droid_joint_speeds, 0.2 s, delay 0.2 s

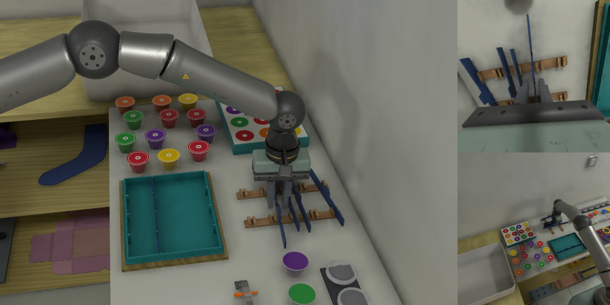R joints -3 64 -13 55 12 63 87, 731 -29 31, 0 0 -100, -100 9 0, 20. Torso joints 501. Camera 471 -909 843, 14 79 -60, 99 -17 1

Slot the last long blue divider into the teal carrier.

[0.00, 0.00, 0.00, -0.01, 0.00, 0.00, 0.00, 0.82, 0.000]
